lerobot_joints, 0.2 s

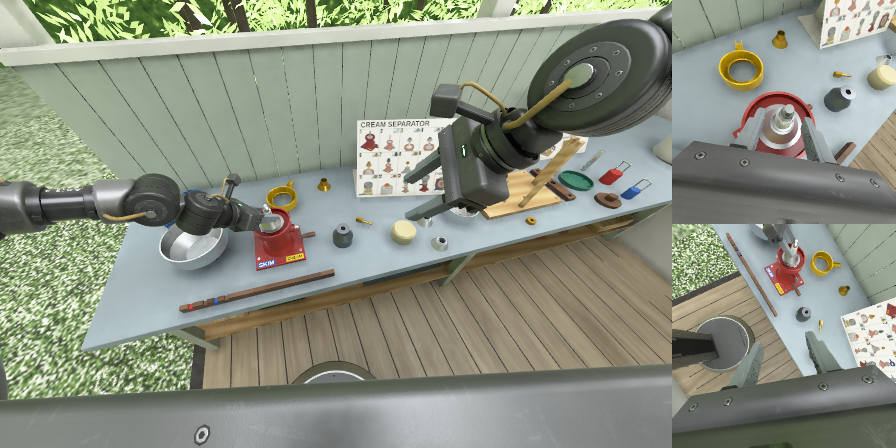R joints 167 27 -147 144 -14 10 -69, 379 -139 1196, 30 41 -86, 95 -12 28, 59. L joints 88 48 -111 117 -26 -30 -75, 573 188 943, 58 -41 -70, -58 -81 0, 50. Torso joints 759. Base. Camera 125 -2 1449, 62 -3 -78, -4 -100 0
{"right_j1.pos": 166.7, "right_j2.pos": 26.7, "right_j3.pos": -147.1, "right_j4.pos": 143.8, "right_j5.pos": -14.4, "right_j6.pos": 9.8, "right_j7.pos": -69.5, "right_grip.pos": 53, "left_j1.pos": 88.4, "left_j2.pos": 48.1, "left_j3.pos": -111.0, "left_j4.pos": 117.2, "left_j5.pos": -26.4, "left_j6.pos": -30.1, "left_j7.pos": -74.6, "left_grip.pos": 46, "t1.pos": 759.2, "forward.pos": 0.0, "left.pos": 0.0, "turn_left.pos": 0.0}

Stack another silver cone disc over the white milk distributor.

{"right_j1.pos": 159.1, "right_j2.pos": 31.9, "right_j3.pos": -147.0, "right_j4.pos": 143.8, "right_j5.pos": -19.6, "right_j6.pos": 3.7, "right_j7.pos": -70.1, "right_grip.pos": 53, "left_j1.pos": 92.3, "left_j2.pos": 52.1, "left_j3.pos": -110.9, "left_j4.pos": 122.9, "left_j5.pos": -30.4, "left_j6.pos": -31.0, "left_j7.pos": -70.4, "left_grip.pos": 46, "t1.pos": 759.8, "forward.pos": 0.0, "left.pos": 0.0, "turn_left.pos": 0.0}
